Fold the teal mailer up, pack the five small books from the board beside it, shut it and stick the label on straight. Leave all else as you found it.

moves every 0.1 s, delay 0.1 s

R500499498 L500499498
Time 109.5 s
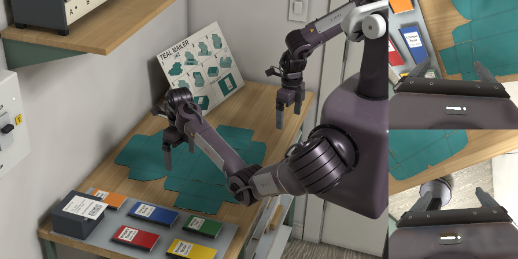C532 R576756674500600500560500580110e637642660 L486765630500600500560500580110e535735558

R501496499 L500497498
R501489499e497491501 L501490498e498488501
R500481498e496482501 L501481499e499479501
R500476498e496478500 L501475498e498475502
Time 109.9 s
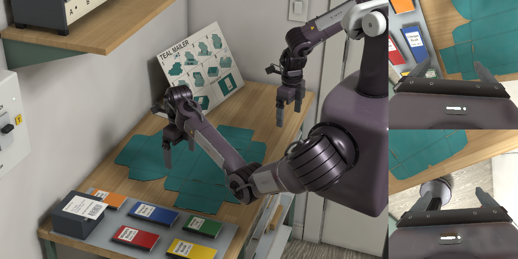C532 R576753674500600500560500580110e638641660 L486762631500600500560500580110e535733558

R501475498e498479500 L500475497e498476503
R501476499e498480500 L500477498e498476502
R500482499e495482502 L501482499e498478501
R500491499e493488503 L501491499e499484500
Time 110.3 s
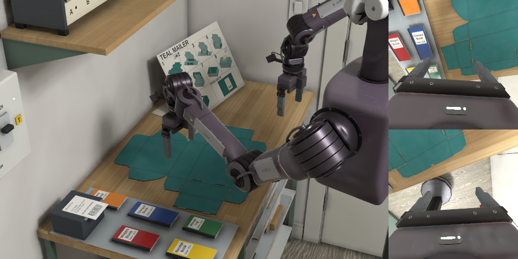C532 R576742674500600500560500580110e638631660 L486752630500600500560500580110e535724558

L500498498
hold
hold
hold
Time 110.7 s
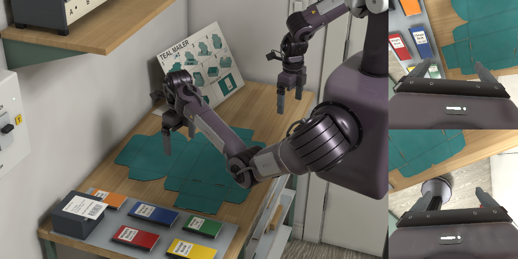C532 R576742675500600500560500580110e637628661 L486751630500600500560500580110e535720558

L507505491501506505460
L501499498500500500500
hold
hold
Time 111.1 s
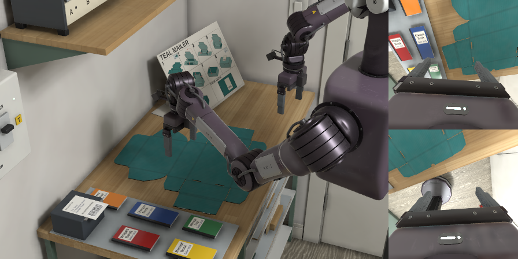C532 R576741674500600500560500580110e637628660 L486750630500600500560500580110e535722557

hold
hold
hold
hold
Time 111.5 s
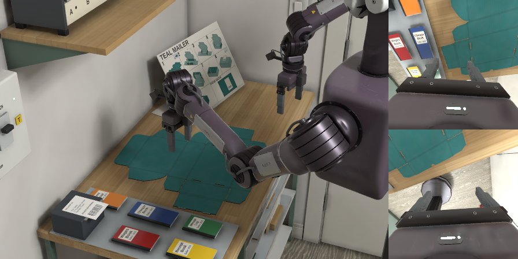C532 R576741674500600500560500580110e637628660 L486751630500600500560500580070e535720558

L487511484505500506500
L474523469509500512500
L471528462511501515500
L476526464510503515500
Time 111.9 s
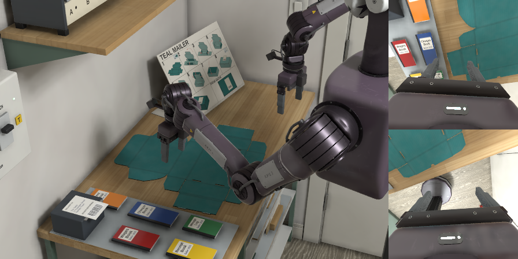C532 R576741675500600499560501580110e637628660 L479757622488599508560500580070e536728550

L490523468507507514500
L503518475504511514500
L513513481501514513500
L518511484499515512500
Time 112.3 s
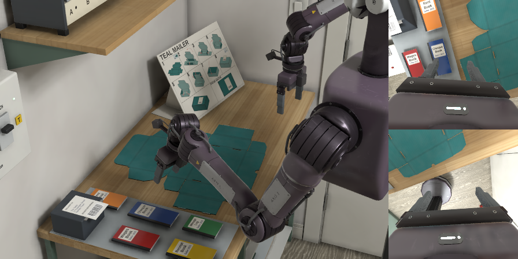C532 R576741674500600500560500580110e637628660 L476767610469593520569507572070e540740529

L521509486497515510500
L523508487497516510500
L525507489497516510500
L526507489496516509500
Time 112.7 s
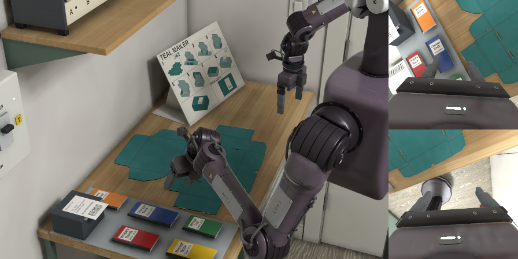C532 R576741674500600500560500580110e637628661 L486771605460588525582522553070e541743512

L526506490496516509500
L526506490496516509500
L526506490496516509500
L526506491497516509500
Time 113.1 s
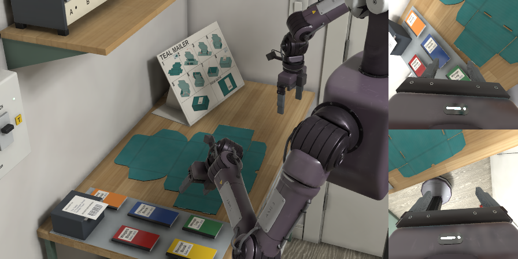C532 R576741674500600500560500580110e637628661 L497774601454584530588537530070e533738497

L526506491497516510500
L524506490496515509500
L515504492497509505500
hold
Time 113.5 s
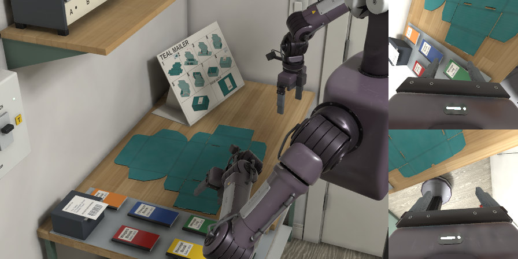C532 R576741674500600500560500580110e637628661 L507776597450579537586550508070e517725489

hold
hold
hold
L501500499
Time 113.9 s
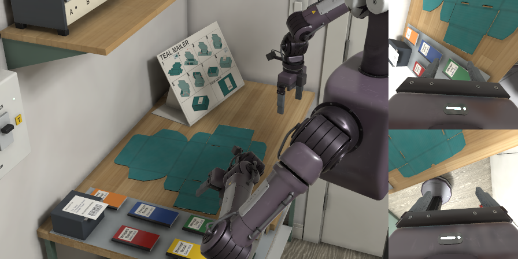C532 R576741674500600500560500580110e637628661 L508776597451579537586550507070e515724489

L502500500
L504499505502502499500
L509497513503505499500e495499508
L516496522505508498500e491497515
L523494530506512497500e490496520
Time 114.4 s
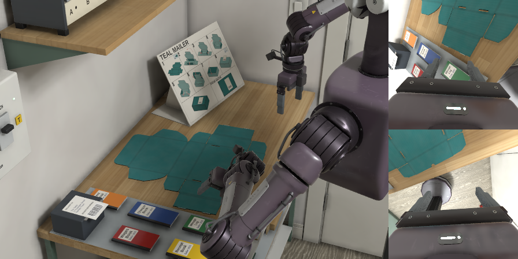C532 R576741674500600500560500580110e637628661 L510776600453578540587549505070e515724490

L530494534506515495500e489495524
L537494535505517494500e487493529
L542496531503519493500e485488533
L544499524500521492500e483483535
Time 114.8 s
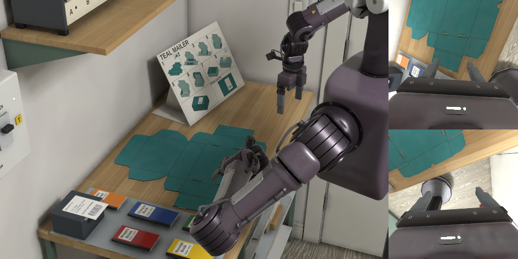C532 R576741674500600500560500580110e637628661 L520774612465577554589545493070e509721501

L543502514496521492500e483479536
L538506502491519492500e484475537
L530509490487517493500e485470537
L518511480483514496500e487467535
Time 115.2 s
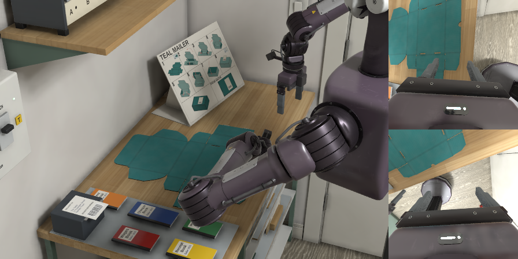C532 R576741674500600500560500580110e637628661 L541775622495582557587532462070e502712516

L505511473480510499500e490466533
L494508468479507501500e493465530
L485505466479503503500e495467526
L480501468481500505500e498470523
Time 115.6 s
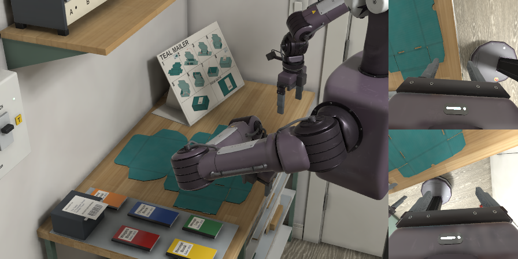C532 R576741674500600500560500580110e637628661 L544780611505595532579516441070e498698530

L479498472483499505500e499473519
L481496477487498505500e500479514
L485496484491498504500e501488509
L492497491495499502500e501492506
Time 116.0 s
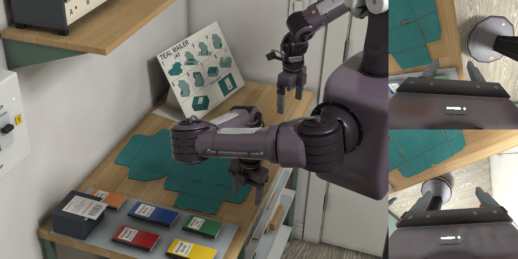C532 R576741674500600500560500580110e637628660 L535779600497600508579507440070e497687537

L498498496498499501500e501497504
L500499498
hold
hold
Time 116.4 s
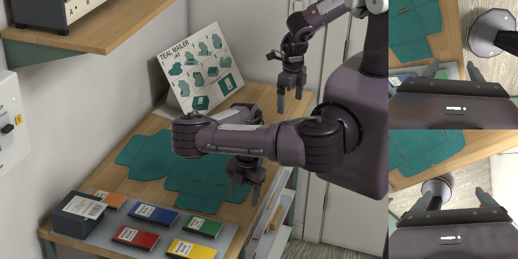C532 R576741674500600500560500580110e637628660 L533779598495600503580506440070e497685539

hold
hold
L501499498
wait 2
L500499498
hold
R500498500500500501500
R500496502500501502500
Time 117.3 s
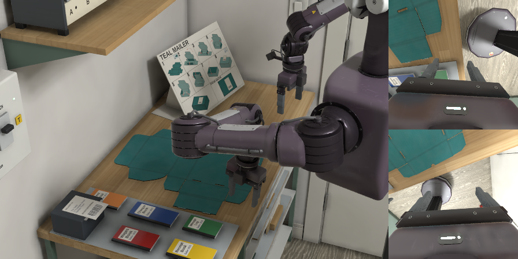C532 R576741674500600500560501580110e637628660 L533779597495600503580506440070e497685539

R501494504500502503500
R501492506500502505500
R501490508500502506500
R500488509499502507500e516502499
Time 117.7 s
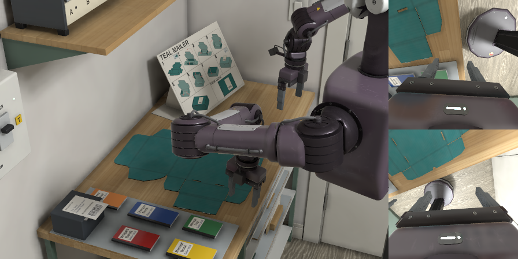C532 R576739677494600499562505578110e642629660 L533779597495600503580506440070e497685539

R499487509499502508500e519503498
R499487509499502510500e523507498
R498487509498502511500e526510499
R497486508498502512500e526513499
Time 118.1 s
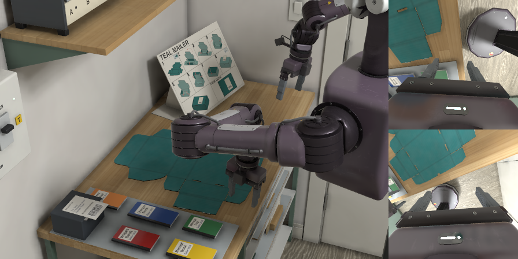C532 R575734682480598498563515576110e652631659 L533779597495600503580506440070e497685539

R495485507498502514500
R492485505498501515500
R489485502497500516500
R485485499497499517500
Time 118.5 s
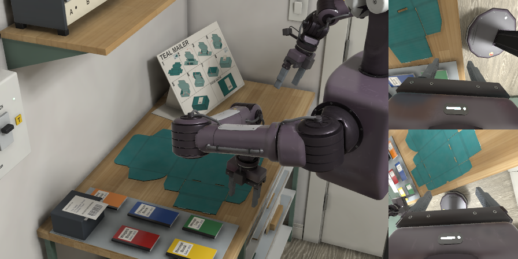C532 R572728685460591495560531574110e666639658 L533779597495600503580506440070e497685539

R481484497497497518500e518532502
R478485494497497518500e514536504
R479494493492503515500e509542506
R480507491486509510500e502549509
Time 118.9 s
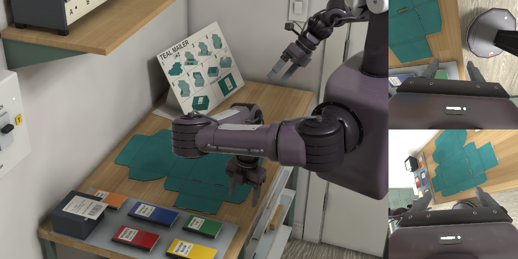C532 R563721684437577488547550573110e675652659 L533778597495600503580506440070e497685539

R478518487484510506500e494554512
R479531489486511501500e487554512
R480545489488510495500e477553512
R479550484490508492500e469549512
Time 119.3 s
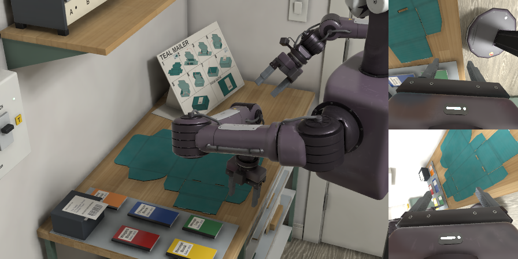C532 R554733681431570482554566552110e673673663 L533778597495600503580506440070e497685539

R475548476493504490500e464543510
R474546469495502489500e459537509
R473541464498499488500e454530508
R474536462501496487500e451525506
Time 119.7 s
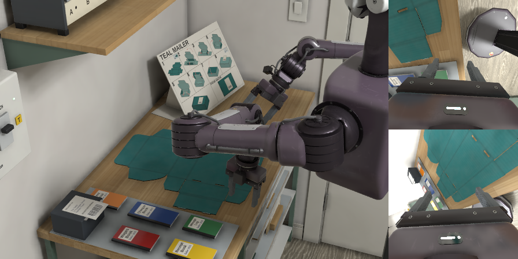C532 R543754670441578478566562542110e659692667 L533779597495600503580506440070e497685539

R476530462503494488500e449519504
R478525463505493488500e449514501
R480520466508493489500e449508499
R482516470510492490500e451503498
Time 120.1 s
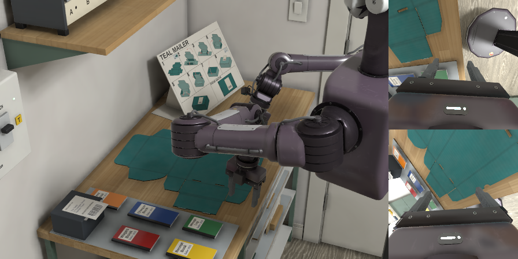C532 R532767654459588478572547551110e637700669 L533778597495600503580506440070e497685539

R485512475511491491500e453499496
R487508480512491492500e456496495
R488505485513492493500e459494493
R490502489513493494500e463493492
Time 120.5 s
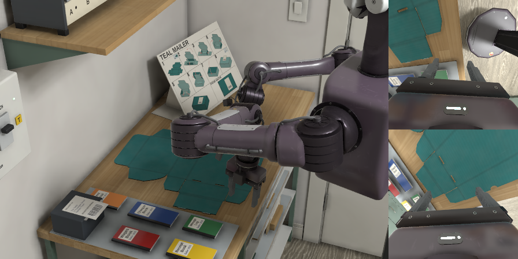C532 R525773645473596489569527567110e618700667 L533779597495600503580506440070e497685539

R491499492513493495500e467492492
R492498494512494496500e471492492
R493497496510495497500e476491493
R494497498509495498500
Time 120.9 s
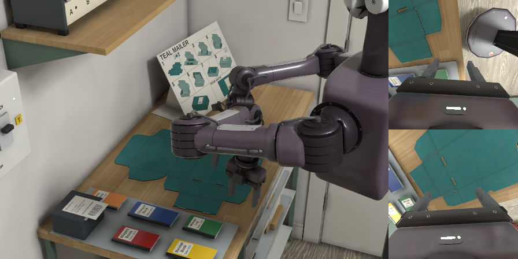C532 R522773642480598503564510576110e604697664 L533779597495600503580506440070e497685539

R496497499507497499500
R497497499505498499500
hold
hold
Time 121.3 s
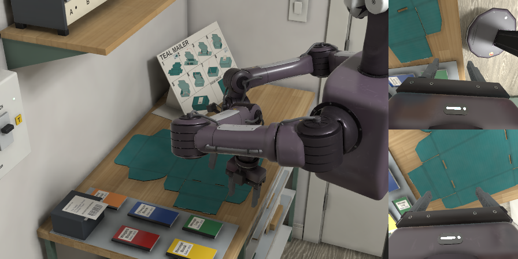C532 R519772642482598513560500580110e598694662 L533779597495600503580506440070e497685539

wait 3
R501499498
R502499498
hold
R501499499
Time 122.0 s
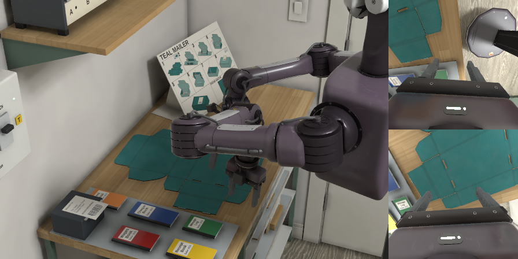C532 R519772642482598513560500580110e598694662 L533779597495600503580506440070e497685539

hold
B500499500
B501495503
B503486508
B505477513
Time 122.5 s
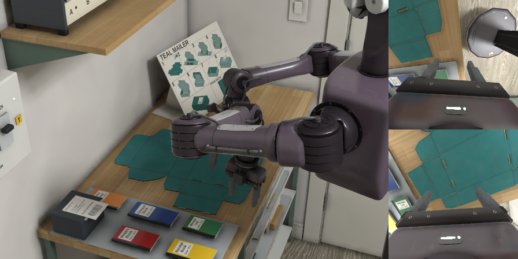C532 R519772642482598513560500580110e598694663 L533779597495600503580506441070e497685539

B507468517
B509460520
B511453524
B512448528
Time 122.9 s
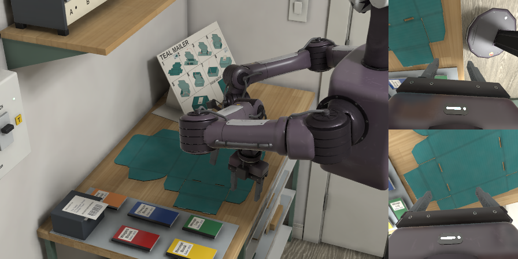C532 R520772649482598512556500583110e598694674 L536779606495600503583506445070e503685546

B513444531
B514441532
B515439533
B515439533
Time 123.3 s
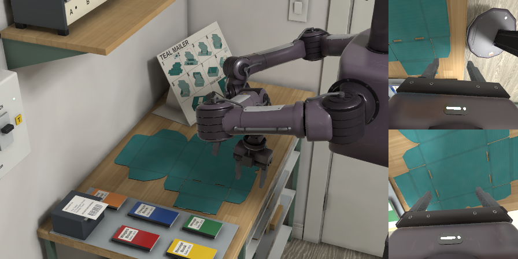C532 R521772664481598511548500588110e595694695 L541779622495600503588506453070e513685559

B514440532
B513442530
B513447528
B511453526
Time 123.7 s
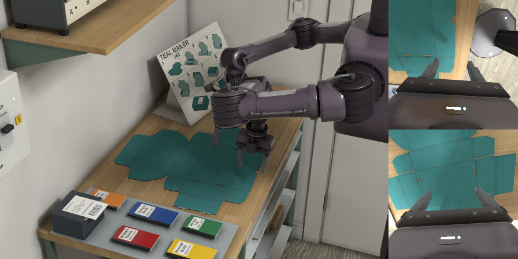C532 R520772680480598508539500592110e591694718 L544779640495600502592506461070e522685574

B509459522
B508466518
B506474514
B504483509
